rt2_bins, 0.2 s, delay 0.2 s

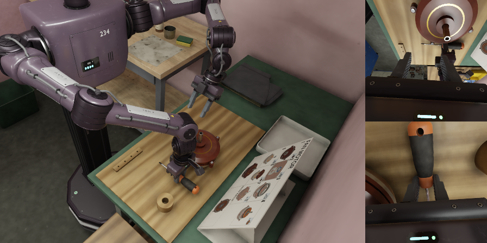R 510 64 27, 0 0 -100, 7 -100 0, 25. L 420 223 230, 0 -44 -90, 100 0 0, 55. Base. Camera 865 -371 924, -45 53 -72, 70 71 8

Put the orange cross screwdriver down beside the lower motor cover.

0 128 128 128 128 128 128 164 128 128 128 128 128 128 126 128 128 128
